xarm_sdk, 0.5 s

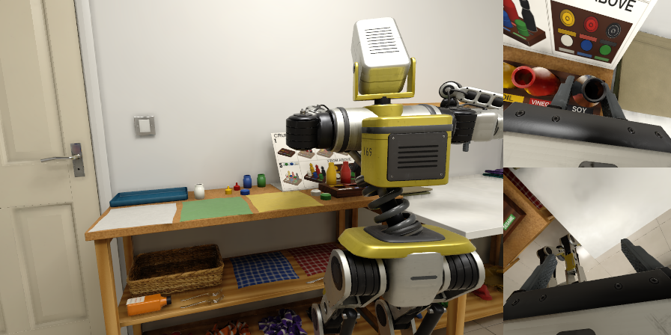R 260 -360 192, 0 0 -100, -26 -97 0, 110. L 499 -138 92, 56 12 -82, 20 -98 -1, 44. Base. Camera -730 395 301, 99 -3 -15, -4 -100 -4
right.set_servo_cartesian([259.7, -360.0, 192.3, -179.9, -0.1, -14.9])
right.set_gripper_position(850)
left.set_servo_cartesian([498.7, -138.0, 92.2, -179.6, -34.8, 11.5])
left.set_gripper_position(338)
base.move(0.0, 0.0, 0.0)

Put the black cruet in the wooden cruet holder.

left.set_servo_cartesian([498.9, -138.1, 79.9, -179.6, -34.8, 11.5])
left.set_gripper_position(274)
